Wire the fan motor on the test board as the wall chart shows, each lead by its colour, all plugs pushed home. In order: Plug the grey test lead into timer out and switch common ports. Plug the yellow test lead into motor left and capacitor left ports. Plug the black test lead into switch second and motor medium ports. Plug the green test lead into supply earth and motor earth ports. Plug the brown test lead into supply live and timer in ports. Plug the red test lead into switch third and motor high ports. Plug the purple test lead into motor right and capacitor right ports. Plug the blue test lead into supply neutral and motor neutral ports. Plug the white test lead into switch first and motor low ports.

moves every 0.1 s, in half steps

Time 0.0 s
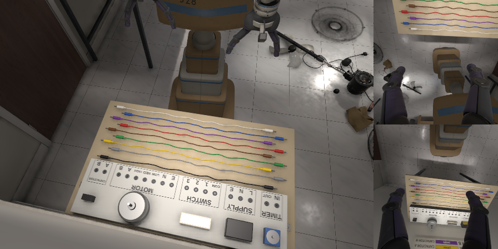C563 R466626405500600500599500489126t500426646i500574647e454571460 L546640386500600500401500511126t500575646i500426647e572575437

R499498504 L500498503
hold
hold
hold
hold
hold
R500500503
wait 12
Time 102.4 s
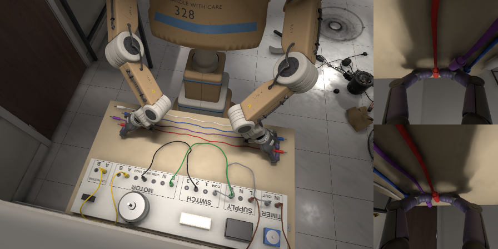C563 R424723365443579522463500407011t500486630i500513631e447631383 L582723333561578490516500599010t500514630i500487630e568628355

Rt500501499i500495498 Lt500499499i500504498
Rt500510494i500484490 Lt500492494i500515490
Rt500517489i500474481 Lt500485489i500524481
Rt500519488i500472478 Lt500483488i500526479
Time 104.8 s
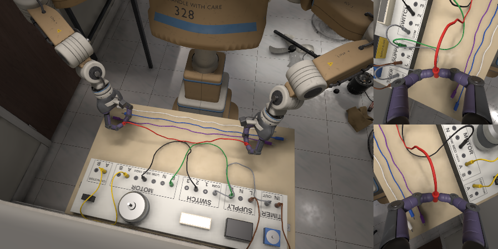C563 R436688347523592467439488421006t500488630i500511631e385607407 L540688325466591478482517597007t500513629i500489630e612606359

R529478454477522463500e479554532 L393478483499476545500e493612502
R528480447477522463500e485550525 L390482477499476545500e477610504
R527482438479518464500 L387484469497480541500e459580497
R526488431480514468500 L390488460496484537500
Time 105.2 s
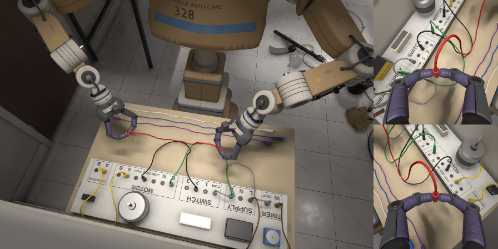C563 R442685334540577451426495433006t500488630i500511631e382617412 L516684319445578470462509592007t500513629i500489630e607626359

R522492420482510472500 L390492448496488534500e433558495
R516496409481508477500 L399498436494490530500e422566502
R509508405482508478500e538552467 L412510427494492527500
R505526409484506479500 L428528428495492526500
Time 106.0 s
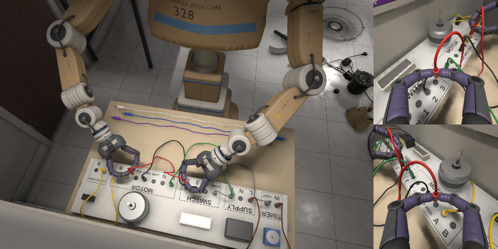C563 R444697305552556435421502439006t500488630i500511631e396635402 L489697296427556461452500588007t500513629i500489630e582644360

Rt500517488i500473478e514520497 Li500527480
Rt500514491i500477484 L503500503t500486491i500522485
R501496501t500511494i500482488 Lt500490494i500517490
Rt500509495i500483490 Lt500491495i500516491
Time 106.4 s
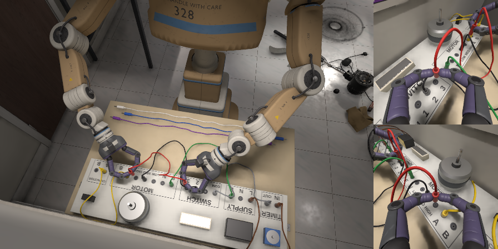C563 R444698305552555435421502439006t500488630i500511632e397638403 L489698296427556460452500588007t500513630i500489631e581645361

hold
hold
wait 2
R504496501
hold
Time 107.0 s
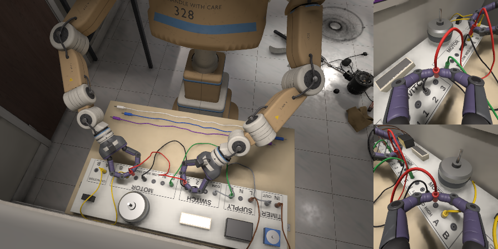C563 R445698305552555435421502439006t500488630i500511632e397638403 L489698296427556460452500588007t500513630i500489631e581645361

hold
R504510501503500503500 L506512500501500496500
R506524500506500505500 L510526498501500493500
R503526500 L508528500500500494500
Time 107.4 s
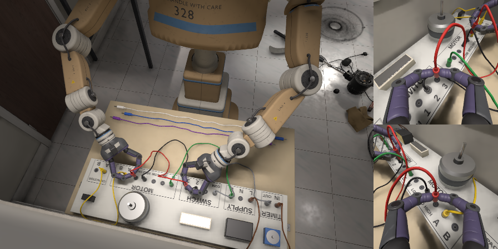C563 R445702304550558436421502439006t500488630i500511632e399638401 L490702295429559461452501588007t500513630i500489631e579645361

R501520501500500503500 L504522504
R503516503 L503516506t500488493i500518488
R503510503 L503512503t500486492i500521486
R503506503 L503508503t500484490i500523483
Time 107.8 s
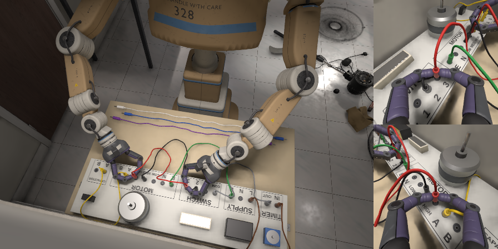C563 R445705304550558436421501439006t500488630i500511632e401640400 L490705295430559460452502588007t500513630i500489631e577646362

R503506503 L503508506t500483488i500526480
R502504504 Lt500481486i500528477
Rt500512493i500481487 Lt500480486i500530476
Rt500514491i500478484 L504500501
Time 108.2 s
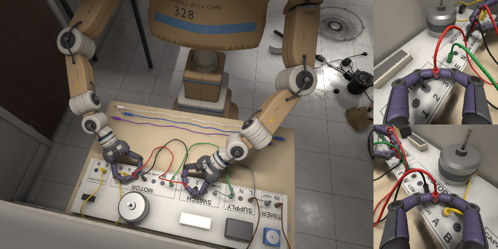C563 R445706304550558436421501439006t500488630i500511632e402641400 L490706295430559461452502588007t500512630i500489631e577647362

Rt500515490i500475482
Rt500517488i500473479
Rt500519487i500471476
Rt500519486i500470475
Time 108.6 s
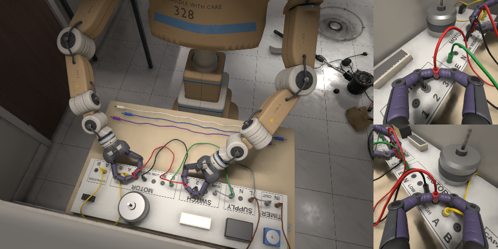C563 R445706304550558436421501439006t500488630i500511632e402641400 L490706295429559461452502588007t500512630i500489631e576647362

hold
R503504503 L506504503
R502510504 L506510503
R502514504 L506516503
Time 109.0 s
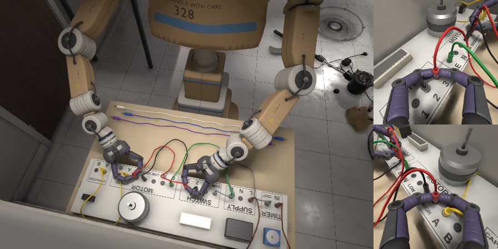C563 R445707304550558436421501439006t500488630i500511632e402641400 L490707295429559461452502588007t500512630i500489631e576647362

R500518506 L507520504
R500518506 L507518504
R500522506 L507522504
R503526506 L507526504
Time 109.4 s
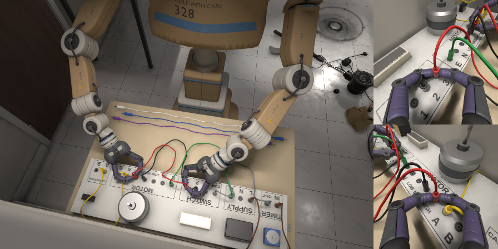C563 R445710304550558435421501439006t500488630i500511632e404642400 L490709295429558460452502588007t500512630i500489631e574648363

R503526506 L507528504
R500522506 L507526504
hold
L506520503
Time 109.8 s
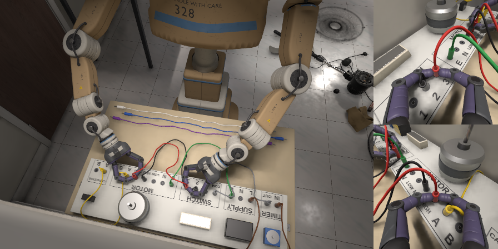C563 R445710304550557435421501439007t500488630i500511631e405643399 L491710295429558460452502588007t500512630i500489631e573648363

hold
hold
hold
hold
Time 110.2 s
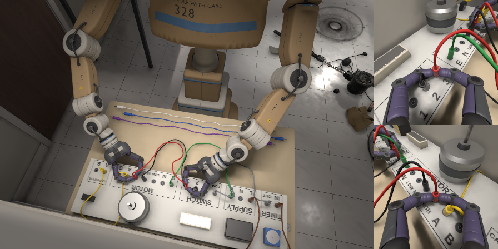C563 R445710304550557435421501439007t500488630i500511631e405643399 L491710295429558460452502588007t500512630i500489631e573648363

hold
hold
hold
hold
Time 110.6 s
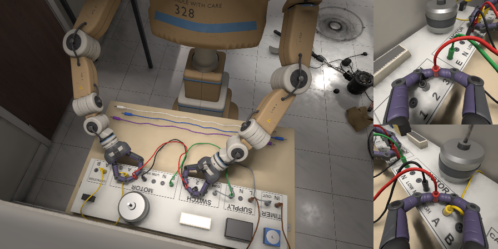C563 R445710304550557435421501439007t500488630i500511631e405643399 L491710295429558460452502588007t500512630i500489631e573648363

hold
hold
L504504501
L504488501
L501476501
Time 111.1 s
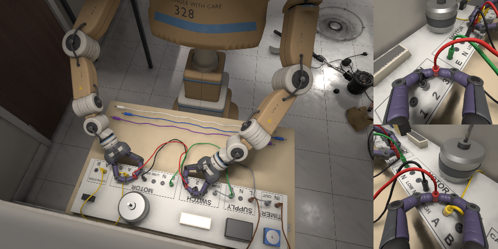C563 R445710304550557436421501439007t500487629i500511631e405643400 L491709295430560461452502588006t500512631i500489632e574648363

L500466500
L500456500t500479484i500531474e518480487
L500456500500500500500e515478487
L501460501t500481486i500529477
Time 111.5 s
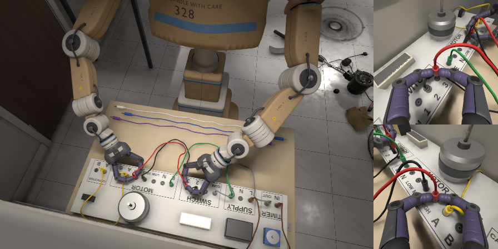C563 R445710304550558435421501439007t500487629i500511631e405643400 L491701295430559460452502588006t500512631i500489632e578645361

L501464501
L500476503t500484489i500524482
Lt500488492i500519487
Lt500489493i500518489
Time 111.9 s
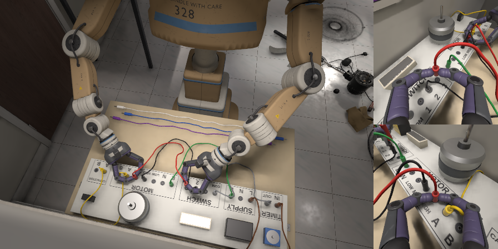C563 R445710304550557435421501439007t500487629i500511631e405643400 L491697295430559460452502588006t500512631i500489632e580643360

hold
hold
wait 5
L500500500
hold
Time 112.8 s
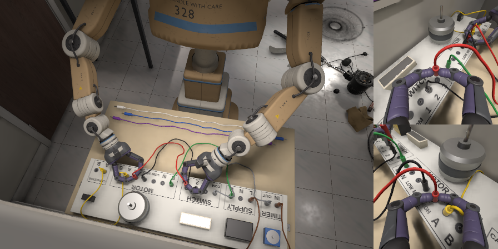C563 R445710304550557435421501439007t500487629i500511631e405643400 L491698295430559461452502588006t500512631i500489632e579643360

hold
hold
hold
L486504501
L476514499500500497500
